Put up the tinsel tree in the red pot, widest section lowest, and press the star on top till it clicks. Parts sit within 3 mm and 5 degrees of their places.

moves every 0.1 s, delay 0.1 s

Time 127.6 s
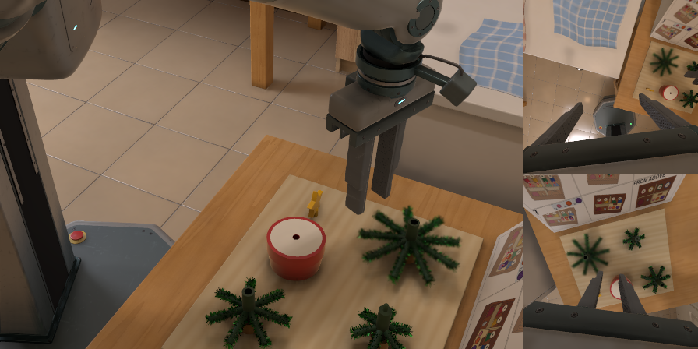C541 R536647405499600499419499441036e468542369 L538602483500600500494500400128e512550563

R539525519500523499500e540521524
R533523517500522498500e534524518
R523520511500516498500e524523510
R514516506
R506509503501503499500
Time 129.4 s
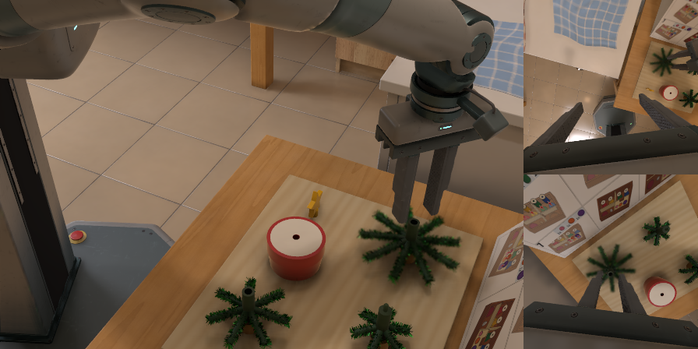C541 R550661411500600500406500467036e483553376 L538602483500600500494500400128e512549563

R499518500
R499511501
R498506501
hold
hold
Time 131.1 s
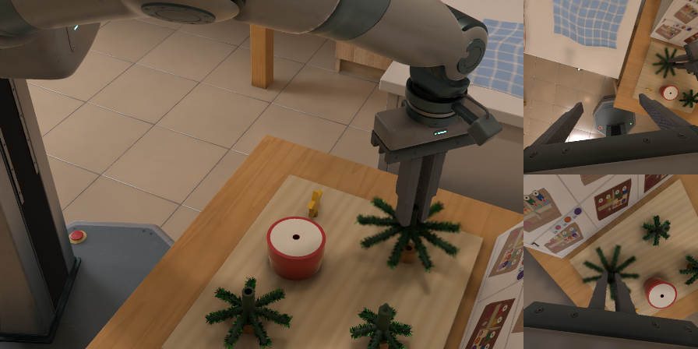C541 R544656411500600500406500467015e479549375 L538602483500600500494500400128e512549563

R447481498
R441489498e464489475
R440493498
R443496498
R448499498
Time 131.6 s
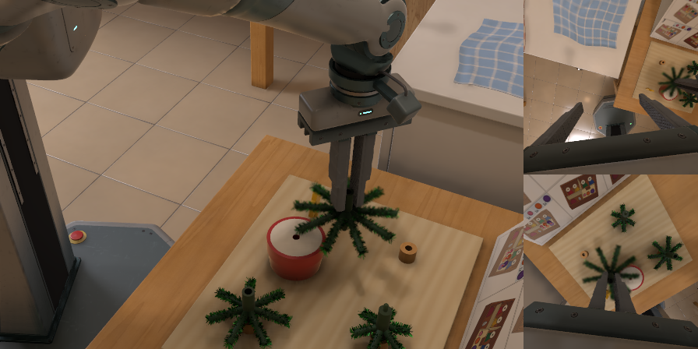C541 R521652409501600500406501467015e462542364 L538602483500600500494500400128e512550563

R461503499
R474506500
R487505500
hold
hold
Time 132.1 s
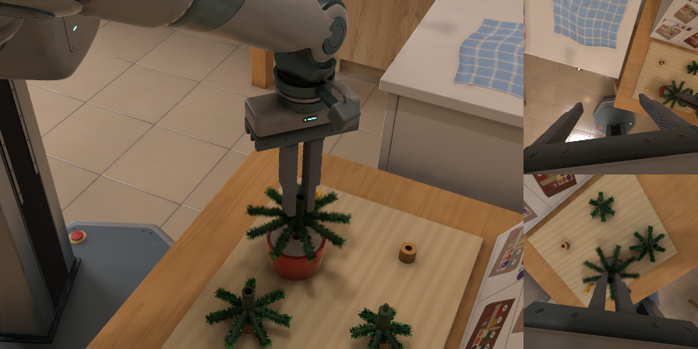C541 R510654409500600500406500467015e456542360 L538602483500600500494500400128e512550563

hold
R499499501
R499500501
R499502501
R499504501
R499505501
R499505501
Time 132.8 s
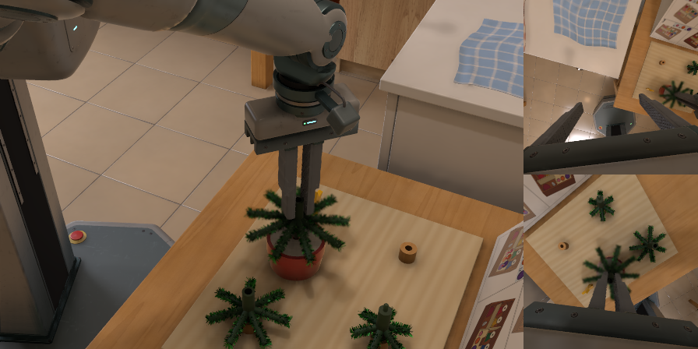C541 R510656409500600500406500467015e457543360 L538602483500600500494500400128e512550563

R499505502
R499506501
R499506501
R499506501
R499505501
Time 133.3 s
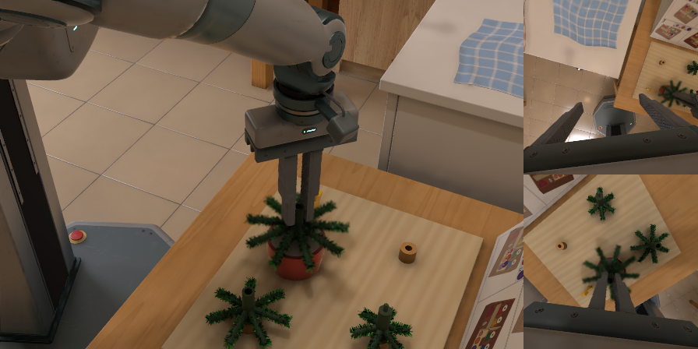C541 R510658409500600500406500467015e459544360 L538602483500600500494500400128e512550563

R499504501
R499502501
hold
hold
R499500501500500500521
hold
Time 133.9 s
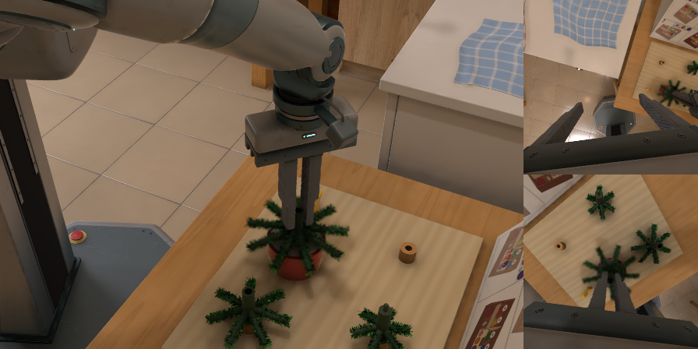C541 R510660409500600500406500467026e459544360 L538602483500600500494500400128e512550563

hold
hold
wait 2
R499492501
R499485501
R498478500
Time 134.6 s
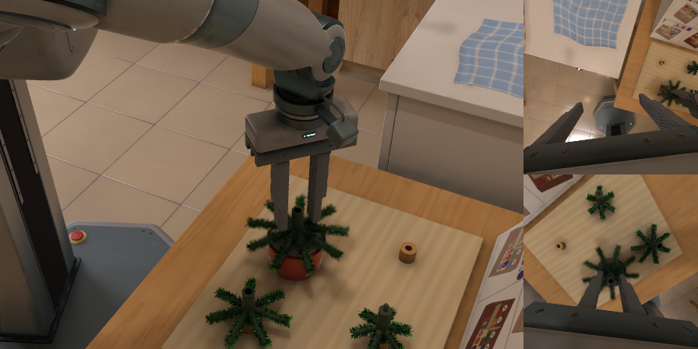C541 R510658409500600500406500467036e458544360 L538602483500600500494500400128e512550563

R497476498500501499500
R495479494500506500500
R492484488500511500500
R488491481500517500500
R484496475500520500500
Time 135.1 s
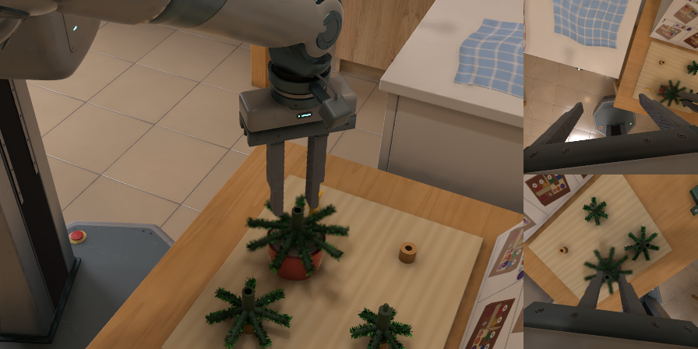C541 R507650404500600500402500482036e450541357 L538602483500600500494500400128e512550563

R482500471500521500500
R481503470500522500500
R481506470500522500500
R482508470499522500500
R483509471499522501500
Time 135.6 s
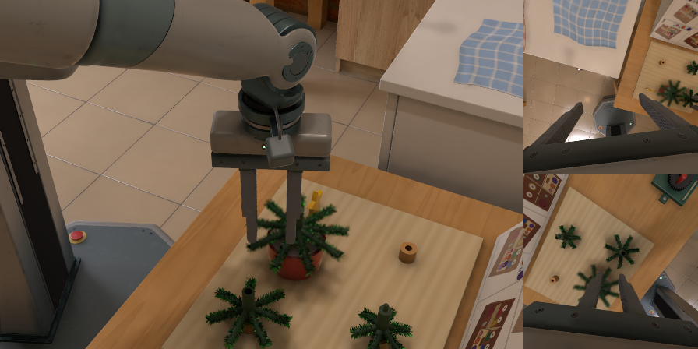C541 R499652390500600501401500516036e436546348 L538602483500600500494500400128e512550563

R484510474499521501500
R486510479499521500500e484514489
R489510484499520500500
R493509490500515500500
R496508494500508500500
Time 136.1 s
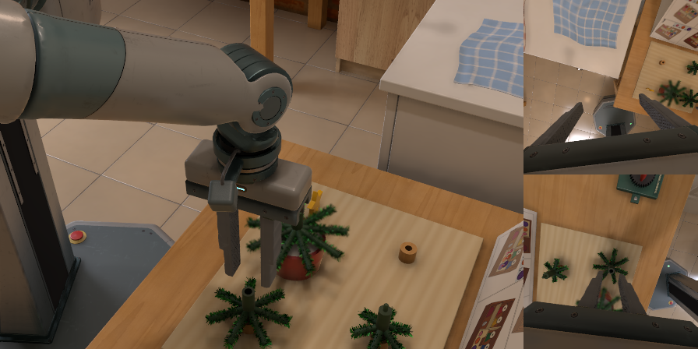C541 R494657381500600501410500544036e428552343 L538602483500600500494500400128e512550563

R498505498
R498502500499501500500
hold
hold
R499498501
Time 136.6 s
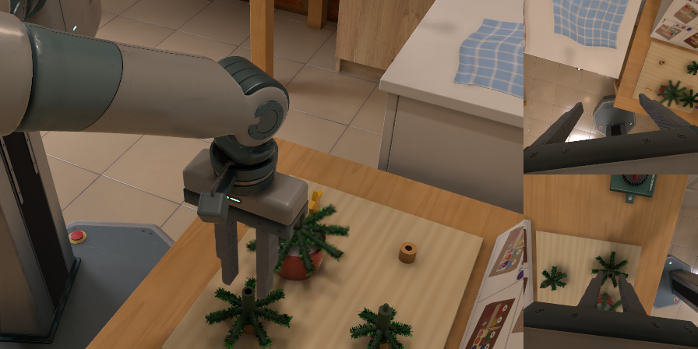C541 R494659381500600500411500546036e428553343 L538602483500600500494500400128e512550563

R499500501
R500508501
R500517501
R499520501
R499517501
R499510501
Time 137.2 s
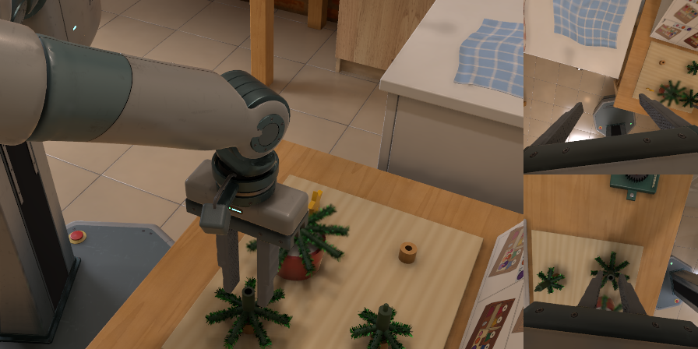C541 R494665381500600500411500546036e431555343 L538602483500600500494500400128e512550563

R499505501
R499501501
R499500501
hold
R499499501500500500464
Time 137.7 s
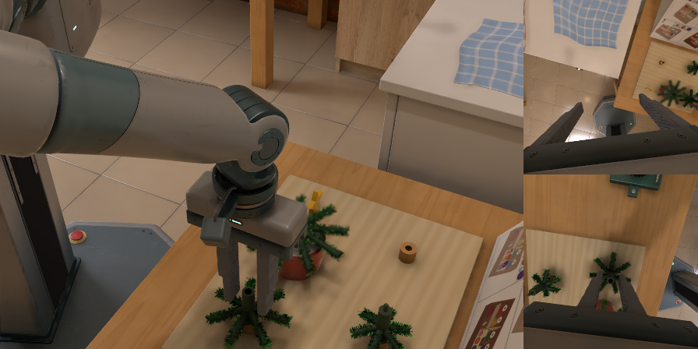C541 R494667381500600500411500546036e432556343 L538602483500600500494500400128e512550563

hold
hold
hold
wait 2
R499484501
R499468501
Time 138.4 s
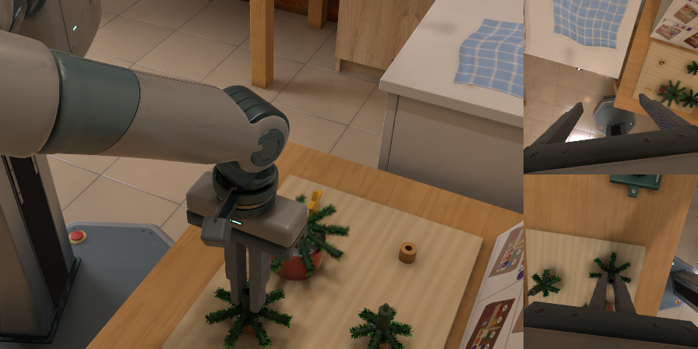C541 R494666381500600500411500546015e431555343 L538602483500600500494500400128e512550563

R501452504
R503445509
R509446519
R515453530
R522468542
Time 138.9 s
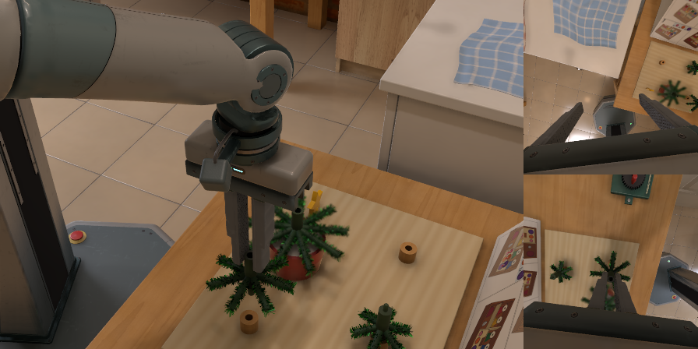C541 R497644386500600500411500546015e429543348 L538602483500600500494500400128e512550563

R526480549
R526490550
R524496546
R517502534
R511506523
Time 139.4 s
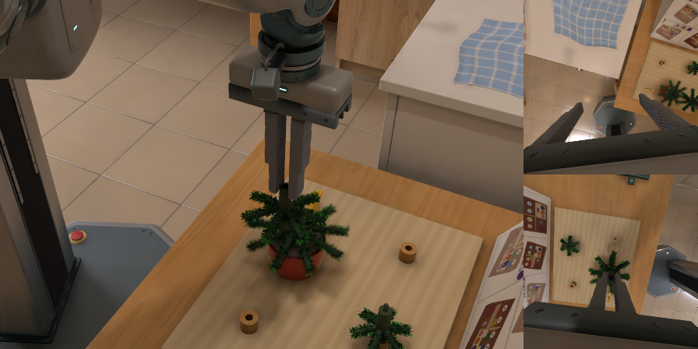C541 R508639407499600499411500546015e448532362 L538602483500600500494500400128e512550563

R505506511
hold
hold
hold
hold
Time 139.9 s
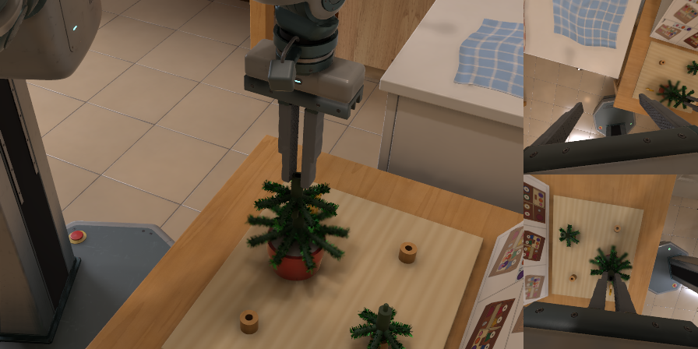C541 R510641409500600500411500546015e451532364 L538602483500600500494500400128e512550563

R498498499
R496497496
R496492496
R497487498501500500500
R501488503503500498500
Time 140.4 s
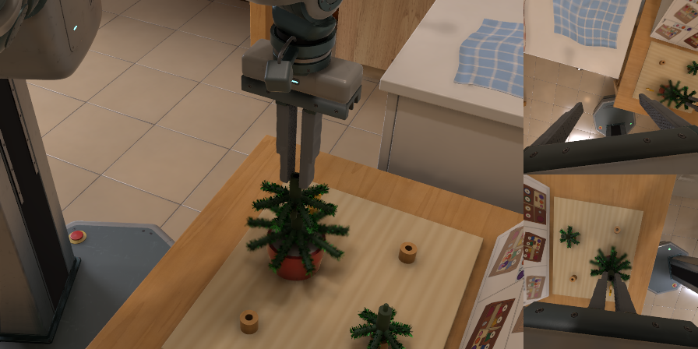C541 R509638408500600501411500546015e448532362 L538602483500600500494500400128e512550563

R503493507506500497500
R502497507505500497500
hold
hold
hold
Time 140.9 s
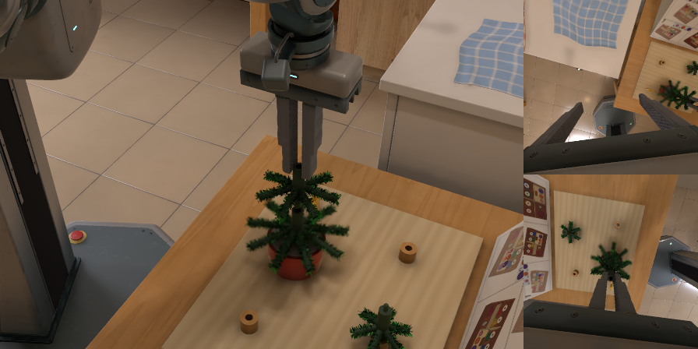C541 R510637409503600506411500546015e445534360 L538602483500600500494500400128e512550563

R499499501
R499501501
R500503501
R499505502
R499505502
R499505501
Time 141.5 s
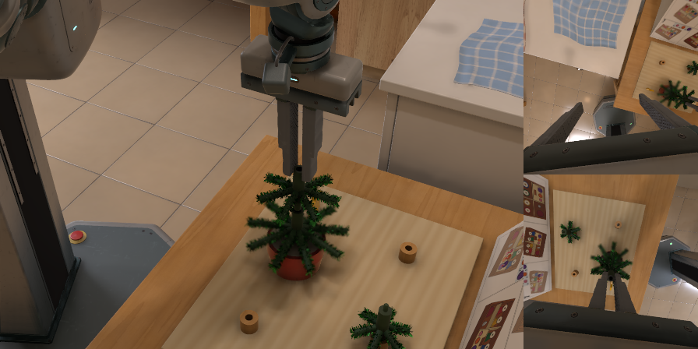C541 R510639410503600506411500546015e446534360 L538602483500600500494500400128e512550563

R499505501
R499506501
R499506501
R499506501
R499505501
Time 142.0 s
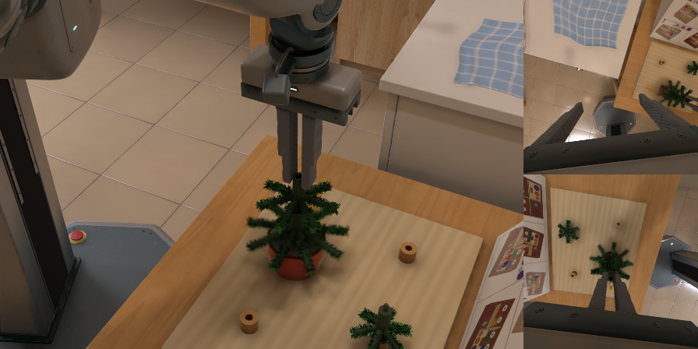C541 R510642409503600506411500546015e448535360 L538602483500600500494500400128e512550563

R499504501
R499502501
hold
hold
R499500501500500500521
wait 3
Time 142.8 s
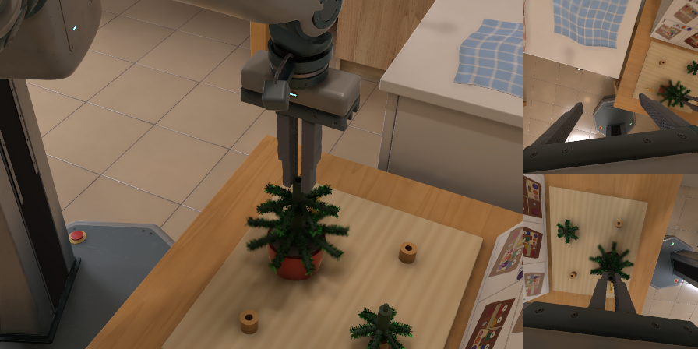C541 R510643410503600506411500546015e448535360 L538602483500600500494500400128e512550563

hold
hold
hold
hold
R499487501
R500476500
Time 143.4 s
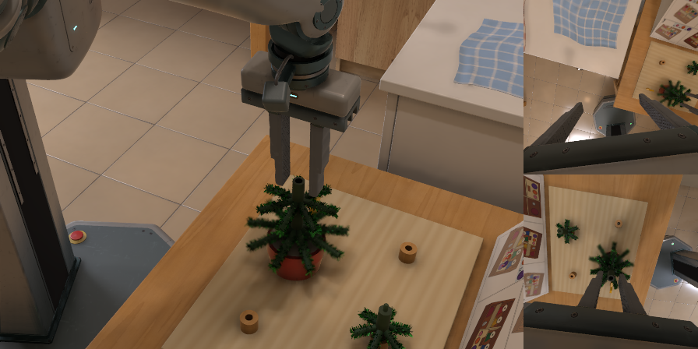C541 R510643409503600506411500546036e448535360 L538602483500600500494500400128e512550563

R504474494
R509481486
R518496473499500501500
R526508463498500501500
R530518458
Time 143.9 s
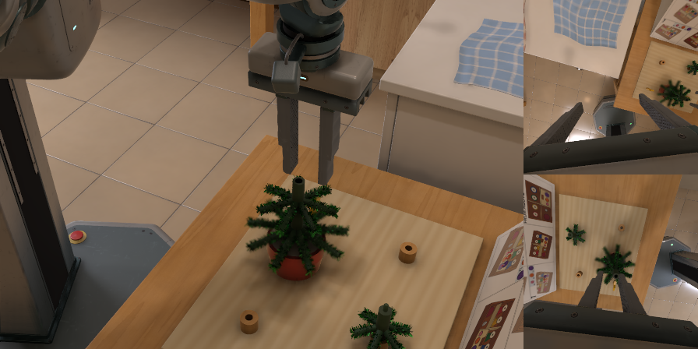C541 R516637401502600506411499546036e446536358 L538602483500600500494500400128e512550563

R531523457497500501500
R530525457
R529526458497500501500
R527526460497500500500
R523526465497500500500
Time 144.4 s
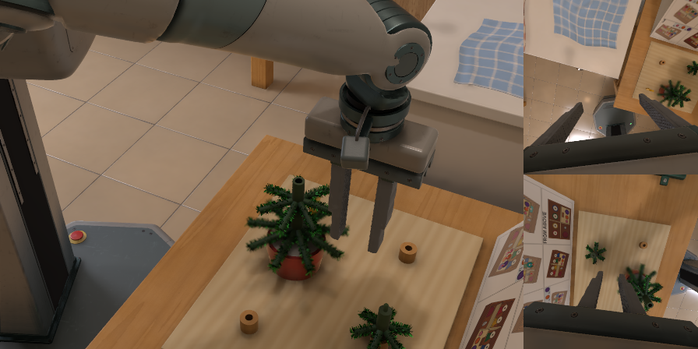C541 R529647383500600503411499546036e455546357 L538602483500600500494500400128e512550563

R517522475497500500500
R510518485
R505510494
hold
hold
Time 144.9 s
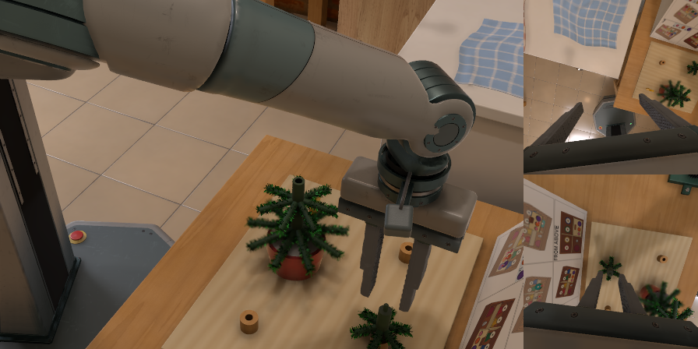C541 R535656374499600500411499546036e460550357 L538602483500600500494500400128e512550563

hold
hold
R499511501
R499522502
R498527501
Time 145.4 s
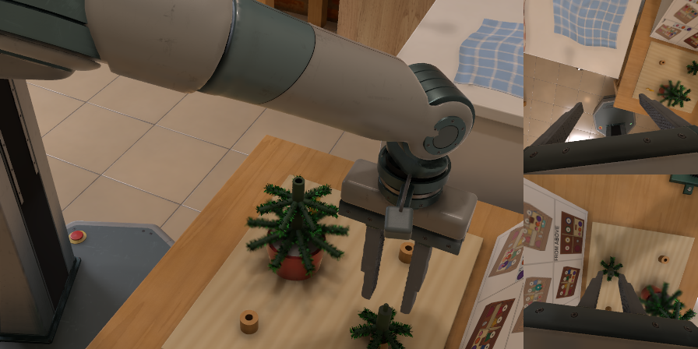C541 R535659374500600500411500546036e462552357 L538602483500600500494500400128e512550563

R499521501
R499513501
R499507501
R499503501
hold
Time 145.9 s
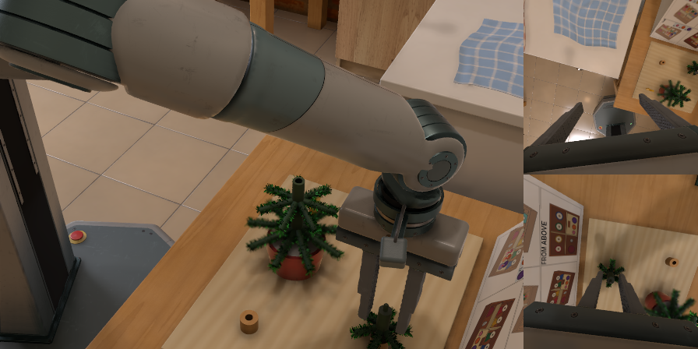C541 R535667374500600500411500546036e464555358 L538602483500600500494500400128e512550563

R499499501
R499498501500500500464
hold
hold
hold
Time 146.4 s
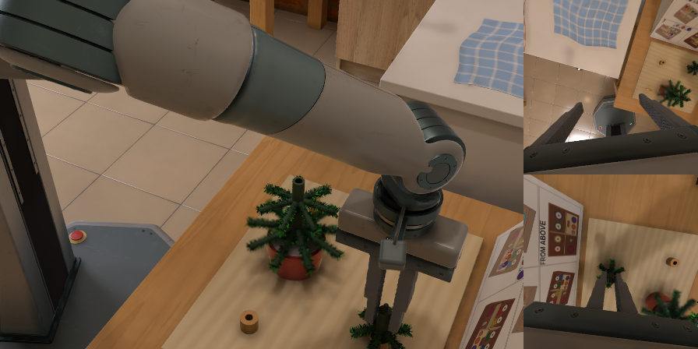C541 R535667374500600500411499546014e464555358 L538602483500600500494500400128e512550563

R499499501
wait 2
R498485502
R497471504
R491458513e486482500
R483454523e483478501
R476453532
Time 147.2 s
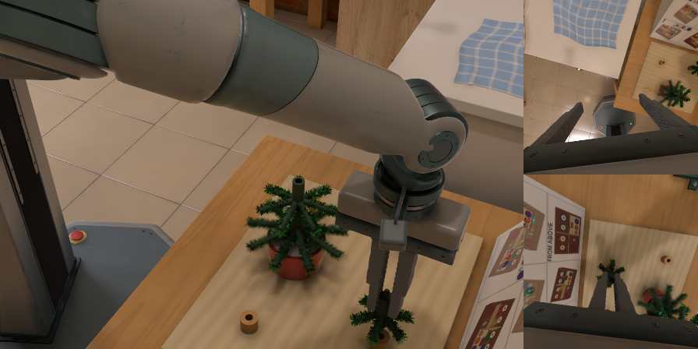C541 R533655377500600500411500546014e459549357 L538602483500600500494500400128e512550563

R473455537
R471458540
R470460541
R469462541
R469463541
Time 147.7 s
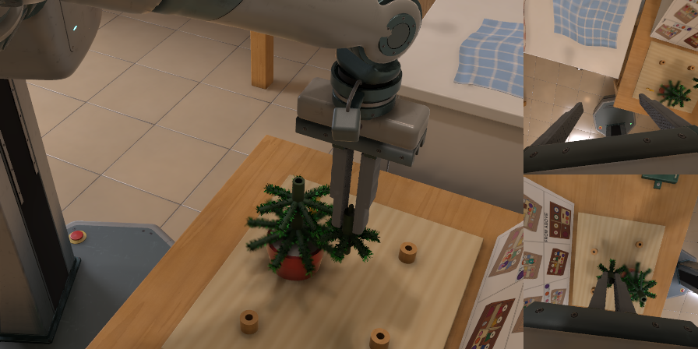C541 R520636395500600500411500546014e449535360 L538602483500600500494500400128e512550563

R471468539
R475475535
R481488526
R488498517
R494502509
